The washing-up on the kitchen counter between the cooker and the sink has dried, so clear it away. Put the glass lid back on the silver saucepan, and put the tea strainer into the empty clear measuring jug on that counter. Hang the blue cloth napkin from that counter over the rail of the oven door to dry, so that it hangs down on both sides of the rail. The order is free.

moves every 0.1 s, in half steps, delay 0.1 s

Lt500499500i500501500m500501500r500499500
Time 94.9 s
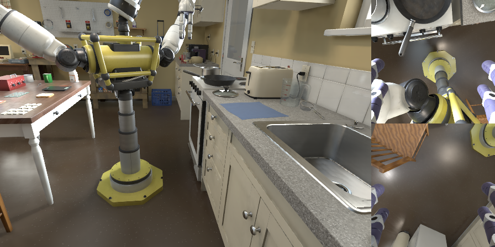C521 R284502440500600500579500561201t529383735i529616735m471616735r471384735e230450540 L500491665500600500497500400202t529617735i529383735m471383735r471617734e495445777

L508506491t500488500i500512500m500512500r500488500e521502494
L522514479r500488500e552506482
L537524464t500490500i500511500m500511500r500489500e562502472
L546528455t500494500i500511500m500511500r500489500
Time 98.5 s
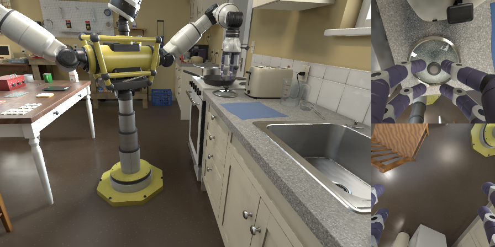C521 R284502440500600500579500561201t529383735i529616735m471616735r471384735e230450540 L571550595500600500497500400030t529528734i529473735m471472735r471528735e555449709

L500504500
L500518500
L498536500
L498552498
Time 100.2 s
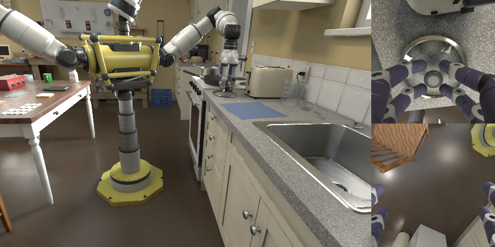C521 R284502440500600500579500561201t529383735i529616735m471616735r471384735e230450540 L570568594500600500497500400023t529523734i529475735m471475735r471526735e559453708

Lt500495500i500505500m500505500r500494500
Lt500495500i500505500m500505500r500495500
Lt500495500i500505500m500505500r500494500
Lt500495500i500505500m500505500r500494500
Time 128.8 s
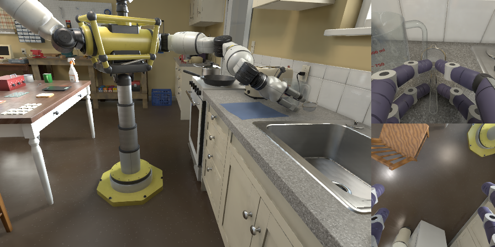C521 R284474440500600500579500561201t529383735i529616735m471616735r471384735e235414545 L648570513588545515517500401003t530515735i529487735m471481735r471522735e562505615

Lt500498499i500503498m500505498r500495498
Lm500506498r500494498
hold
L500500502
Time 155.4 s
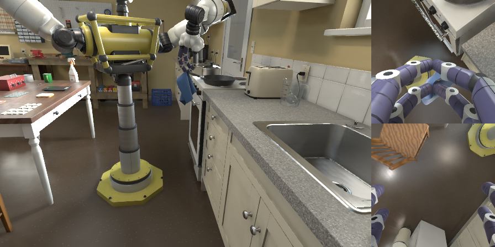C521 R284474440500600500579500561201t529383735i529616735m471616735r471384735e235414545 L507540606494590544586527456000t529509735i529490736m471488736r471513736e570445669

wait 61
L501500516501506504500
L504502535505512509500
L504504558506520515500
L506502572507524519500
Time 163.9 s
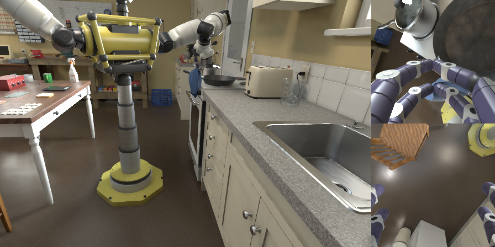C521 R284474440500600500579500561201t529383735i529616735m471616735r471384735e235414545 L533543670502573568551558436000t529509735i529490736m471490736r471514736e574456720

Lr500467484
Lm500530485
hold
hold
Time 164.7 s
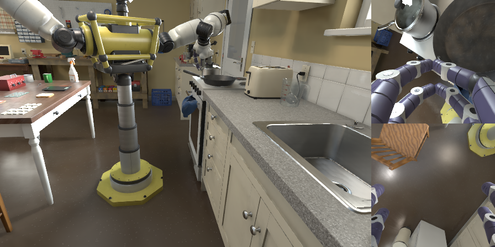C521 R284474440500600500579500561201t529383735i529616735m471616735r471384735e235414545 L533543670504573568551557435000t529509735i529490736m471495733r471514736e574455719

Lt500501499i500501498m500495501r500496498
hold
Lt500498498i500505497m500502498r500493496
Lt500497499m500504498r500494497
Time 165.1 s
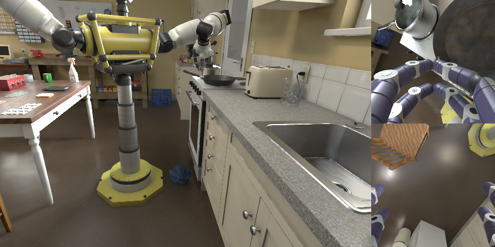C521 R284474440500600500579500561201t529383735i529616735m471616735r471384735e235414545 L533543670504573568551557435000t529511734i529488735m471489735r471512735e574455719

hold
hold
Lt500498499
hold
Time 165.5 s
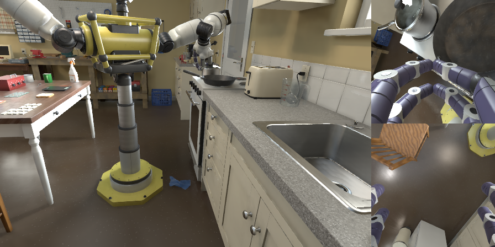C521 R284474440500600500579500561201t529383735i529616735m471616735r471384735e235414545 L533543670504573568551557435000t529510734i529488735m471489734r471511735e574455719

Lr500496498
Lm500503499
L498498489498502502500t500503500i500499499m500498500r500501499
L491498470495502505500t500524502i500478502m500477502r500523502
L483496444490504509500t500546501i500455501m500454501r500546501
L475496419488504512500t500538500i500457500m500456500r500544500
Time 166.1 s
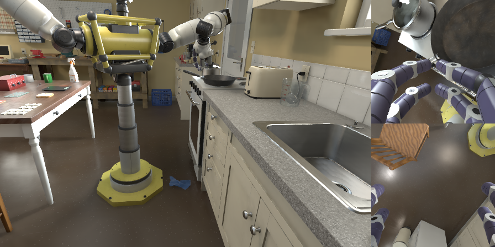C521 R284474440500600500579500561201t529383735i529616735m471616735r471384735e235414545 L531543666503575566548557433024t529526736i529477736m471477735r471524736e574454717

L472494404485504514500t500529498i500467498m500467498r500532498e496468439
L469494395481506515500t500513499i500485499m500485499e494470438
L467492393479506517500i500493499r500506499e495478444
L467494393479506519500r500501500e497486447
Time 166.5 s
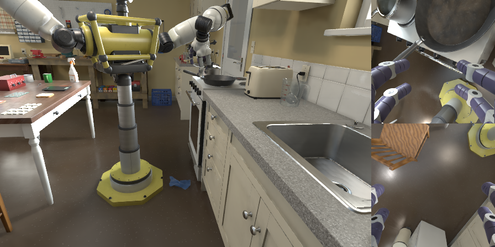C521 R284474440500600500579500561201t529383735i529616735m471616735r471384735e236414545 L525542645499581559539554426101t529563734i529437735m471437735r471563735e573447703

L468494391479504519500e497492449
L468496391479504519500t500499500i500501500e498496451
L469494393479504517500m500501500r500499500e498498453
L469494393479504517500e500502453
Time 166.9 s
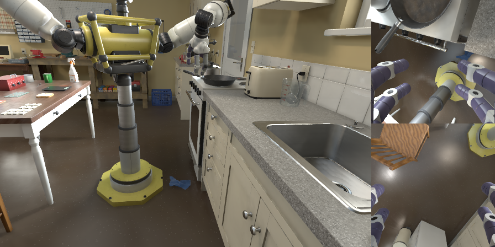C521 R284474440500600500579500561201t529383735i529616735m471616735r471384735e236414545 L518541622491587548529549418102t529564734i529436735m471436735r471564735e572444689

L468494393477504516500e500504455
L468496393477506518500e500506455
L468496391477506518500e500510455
L470496391479504517500e500514455
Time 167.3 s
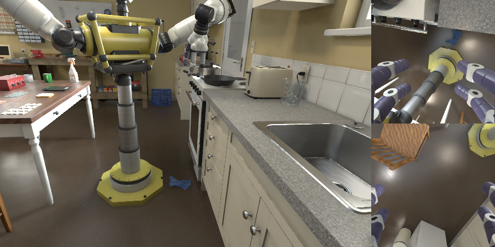C521 R284474440500600500579500561201t529383735i529616735m471616735r471384735e236414545 L511540599483591538520541411101t529563734i529437735m471437735r471563735e571444676

L470496389479504517500e500516453
L468494391479504519500e500518455
L468496391477504518500e500520455
L469496393477504516500e498522453
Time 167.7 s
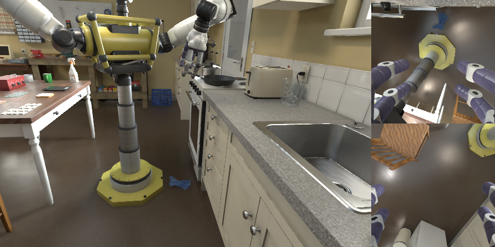C521 R284474440500600500579500561201t529383735i529616735m471616735r471384735e236414545 L504539576473592527511531406101t529563734i529437735m471437735r471563735e570446663

L470496391477504516500e498524453
L468496391479504517500e496526451
L468496389477504518500e495528448
L470498391477504516500
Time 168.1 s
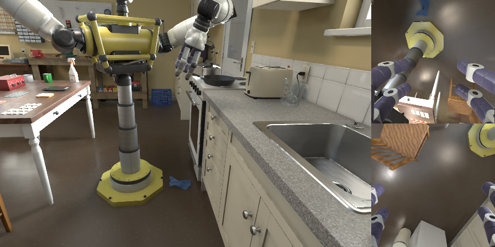C521 R284474440500600500579500561201t529383735i529616735m471616735r471384735e236414545 L496538552463591517503520402101t529563734i529437735m471437735r471563735e568451650

L469498393477504516500
L468498391479504517500
L468496389479504517500
L470498391479504517500e487538447
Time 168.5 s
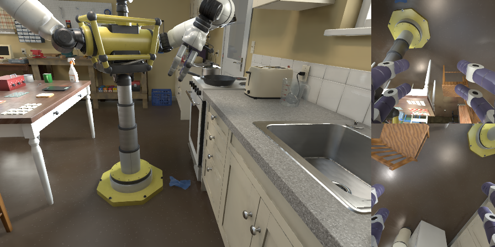C521 R284474440500600500579500561201t529383735i529616735m471616735r471384735e236414545 L489537529453588508497507400101t529563734i529437735m471437735r471563735e566458637

L470498391477504516500e485538447
L468500389477504518500e483542446
L470504391477502516500
L470510391477502516500
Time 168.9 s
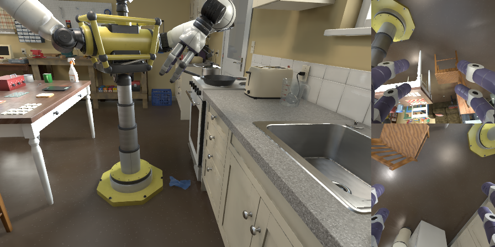C521 R284474440500600500579500561201t529383735i529616735m471616735r471384735e236414545 L482536506443582499491493401101t529563734i529437735m471437735r471563735e561466623

L469518393477504518500
L470526391477504518500
L469536393477502518500
L469542395477502518500
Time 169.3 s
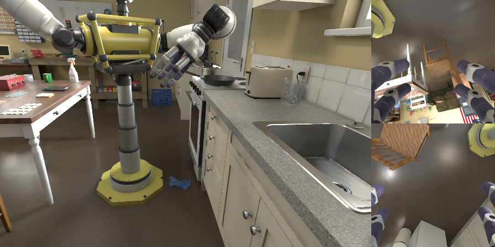C521 R284474440500600500579500561201t529383735i529616735m471616735r471384735e236414545 L475540483433573492488478403101t529563734i529437735m471437735r471563735e554479608

L470550402475500514500
L471558406475494504500e470548462
L471566410474488496500
L472570414475486494500
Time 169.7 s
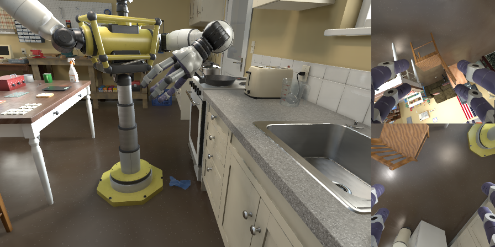C521 R284474440500600500579500561201t529383735i529616735m471616735r471384735e236414545 L468550463427566482488463408101t529563734i529437735m471437735r471563735e544494596

L475578419475486492500
L479586423475486492500
L478588429477488492500
L479592435477488494500
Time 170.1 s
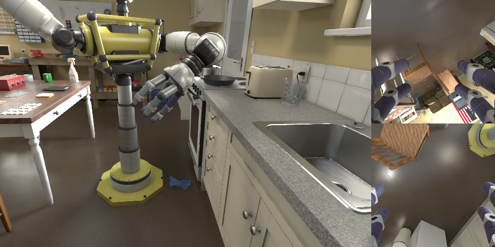C521 R284474440500600500579500561201t529383735i529616735m471616735r471384735e235414545 L463566445432566468492449414101t529563734i529437735m471437735r471563735e538503590

L480596440477488494500
L483602442477488492500
L481600442477488492500
L481600442479488492500
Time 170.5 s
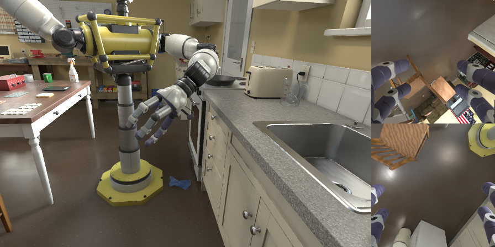C521 R284474440500600500579500561201t529383735i529616735m471616735r471384735e235414545 L459586432436563455494438422101t529563734i529437735m471437735r471563735e532516586

L482602440479488492500
L481598442479488492500
L481598444479488492500
L485590447479488492500
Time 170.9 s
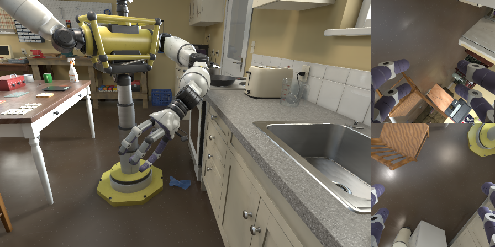C521 R284474440500600500579500561201t529383735i529616735m471616735r471384735e235414545 L454607420441558443495428431101t529563734i529437735m471437735r471563735e520532582

L487578455483488493500
L492558466487490496500
L495534479492492497500
L500516490
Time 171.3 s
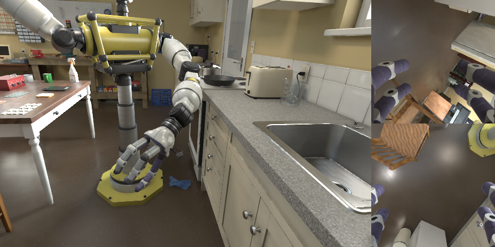C521 R284474440500600500579500561201t529383735i529616735m471616735r471384735e236414545 L452621411445553435496421439101t529563734i529437735m471437735r471563735e507545580

hold
hold
hold
hold
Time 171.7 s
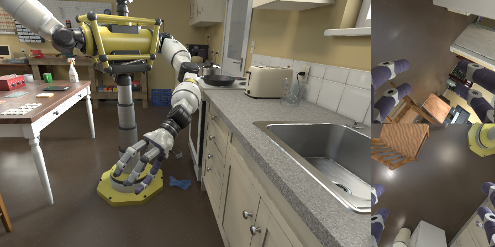C521 R284474440500600500579500561201t529383735i529616735m471616735r471384735e235414545 L452621411447553434497421439101t529563734i529437735m471437735r471563735e506546580

L498502500
L494502501500498502500
L490504500499498506500
L486504500499496508500
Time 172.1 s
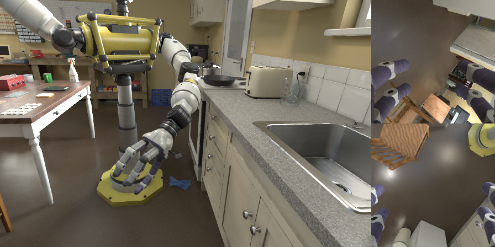C521 R284474440500600500579500561201t529383735i529616735m471616735r471384735e235414545 L451622411447553433498421439101t529563734i529437735m471437735r471563735e506546580

L480504499500494510500
L476504500500494512500
L471506501500494514500
L472506499500492514500
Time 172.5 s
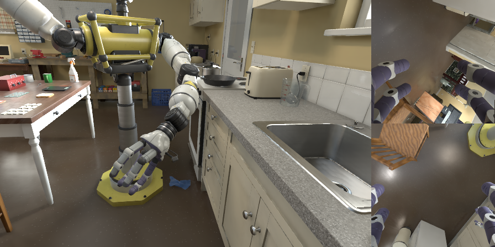C521 R284474440500600500579500561201t529383735i529616735m471616735r471384735e235414545 L447623410446549431506421439101t529563734i529437735m471437735r471563735e505549581

L468506499499490518500
L465506500499488520500
L463506502500488522500
L465502500500486524500
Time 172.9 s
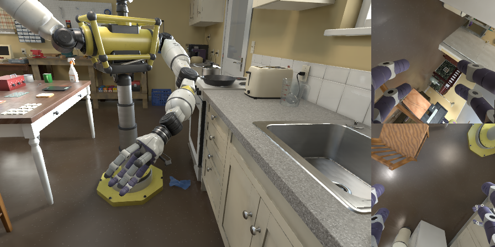C521 R284474440500600500579500561201t529383735i529616735m471616735r471384735e235414545 L440623410445542427521423440101t529563734i529437735m471437735r471563735e504555583

L465504500502484527500
L467502503501484529500
L471502501501482529500
L473502504503480531500
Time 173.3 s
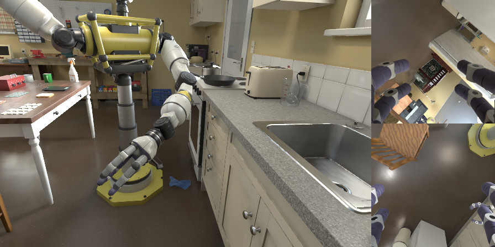C521 R284474440500600500579500561201t529383735i529616735m471616735r471384735e235414545 L433623410447533422542430442101t529563734i529437735m471437735r471563735e502563586

L475500504503480533500
L481502505502478535500
L487504506502478537500
L493504507504476537500
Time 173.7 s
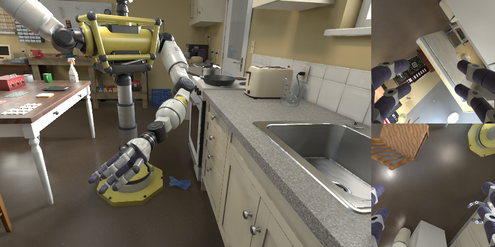C521 R284474440500600500579500561201t529383735i529616735m471616735r471384735e235414545 L429623410453523415566445449101t529563734i529437735m471437735r471563735e499572591

L500506510505474539500
L508508512505472539500
L516512515505470539500
L521514518505470541500e457572551
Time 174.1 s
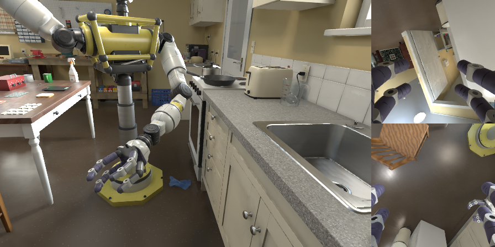C521 R284474440500600500579500561201t529383735i529616735m471616735r471384735e235414545 L430625412465516408587470461101t529563734i529437735m471437735r471563735e495584598

L531520521507468542500e456570553
L538526525507468542500e452568555
L543532532509466544500
L550540537509464544500
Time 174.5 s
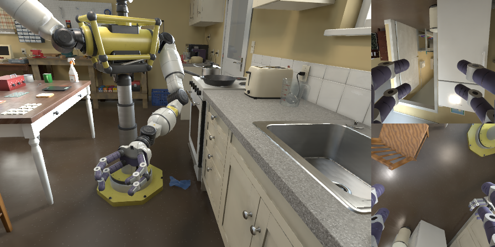C521 R284474440500600500579500561201t529383735i529616735m471616735r471384735e235414545 L438629416482515403598501482101t529563734i529437735m471437735r471563735e489595607

L558546542511464542500
L563554547509462540500e445558562
L566562556511460542500e443554563
L566568564511460540500
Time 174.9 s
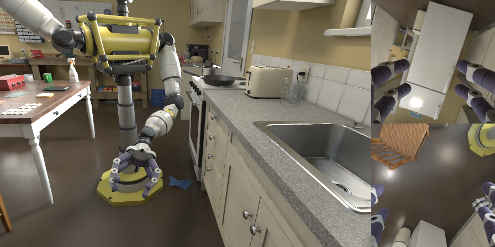C521 R284474440500600500579500561201t529383735i529616735m471616735r471384735e235414545 L451640425502521402594532509101t529563734i529437735m471437735r471563735e482607619

L571574573513458541500
L571582581514458539500
L568586589514458537500e442540565
L566592599514456537500e444536566
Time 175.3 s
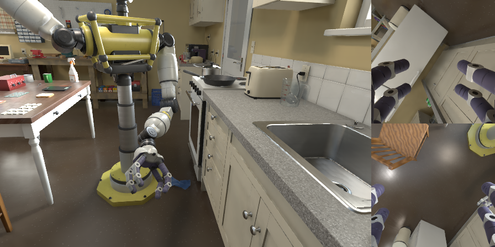C521 R284474440500600500579500561201t529383735i529616735m471616735r471384735e235414545 L467657441520535408574556537101t529563734i529437735m471437735r471563735e472616632

L563594606514456535500e442530565
L561598616516456535500e442526565
L554596621517456531500e445524562
L549598628517456529500
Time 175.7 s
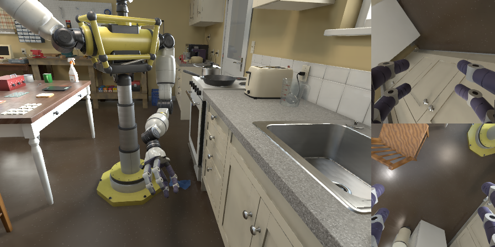C521 R284474440500600500579500561201t529383735i529616735m471616735r471384735e235414545 L480677465533552421542567562101t529563734i529437735m471437735r471563735e463623647

L544598635517456529500
L540592637518458527500
L533590640518458525500e452508555
L528588647520458524500e454506553
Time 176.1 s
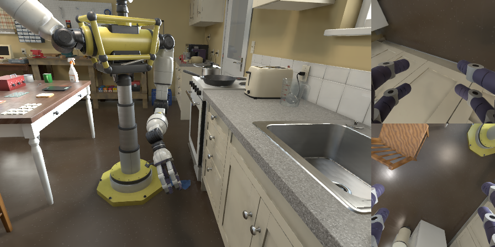C521 R284474440500600500579500561201t529383735i529616735m471616735r471384735e235414545 L490697495540569439506564577101t529563734i529437735m471437735r471563735e453628661

L521582650521458522500e452504553
L516576647521460520500e453504549
L512570646519462519500e455502547
L508564645519464517500e456498545
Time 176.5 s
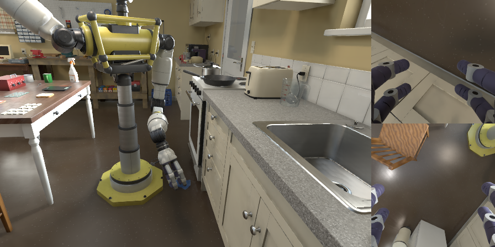C521 R284474440500600500579500561201t529383735i529616735m471616735r471384735e235414545 L494715527541582461474552581101t529563734i529437735m471437735r471563735e444629674

L502556642520466516500e460496542
L497552637520466514500e463496536
L495548635520468514500e464496534
L493540627518470511500e466494533
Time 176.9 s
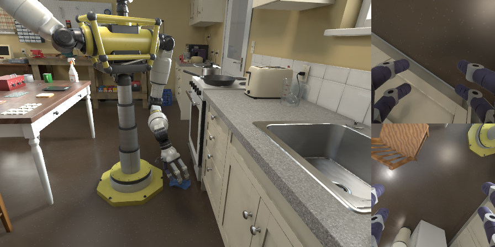C521 R284474440500600500579500561201t529383735i529616735m471616735r471384735e235414545 L494726558537591480449538577101t529563734i529437735m471437735r471563735e436629686

L491534622518472511500e471494529
L489528612519474509500e473494526
L489524610519476509500e474494524
L487520597515478507500e476492522
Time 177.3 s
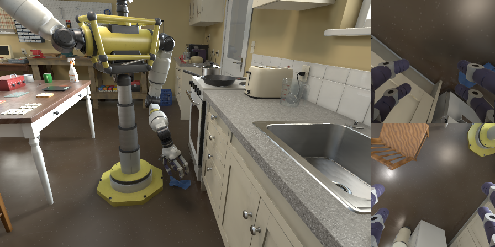C521 R284474440500600500579500561201t529383735i529616735m471616735r471384735e235414545 L492733584531595496432525569101t529563734i529437735m471437735r471563735e430628695

L487518589515480507500e480492521
L488514581513482506500e483494517
L490508569511484506500e485496514
L490508561511486504500
